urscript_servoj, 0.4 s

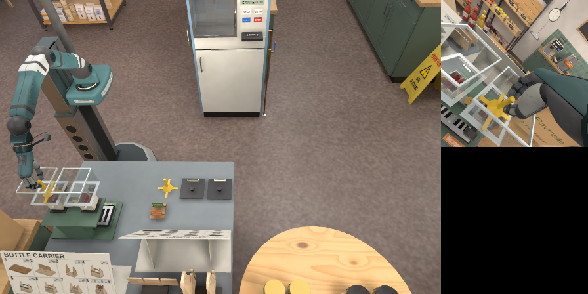R joints 86 41 66 34 1, 124 -718 1104, 1 -3 -100, 6 -100 3, 22, tips 15 29 125, 24 67 125, 7 66 125. Torso joints 664. Base. Camera 936 -1349 2067, -6 64 -76, 100 4 -5
servoj([1.5039, 0.7162, 1.1578, 0.5920, 0.0122])
rq_move(195)
set_thumb([0.015, 0.029, 0.125])
set_index([0.024, 0.067, 0.125])
set_middle([0.007, 0.066, 0.125])
set_torso([0.664])
set_base([0.000, 0.000, 0.0000])

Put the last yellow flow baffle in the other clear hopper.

servoj([1.5039, 0.6947, 1.1198, 0.6512, 0.0121])
rq_move(185)
set_thumb([0.015, 0.025, 0.124])
set_index([0.024, 0.068, 0.125])
set_middle([0.007, 0.068, 0.125])
set_base([0.000, 0.000, 0.0003])
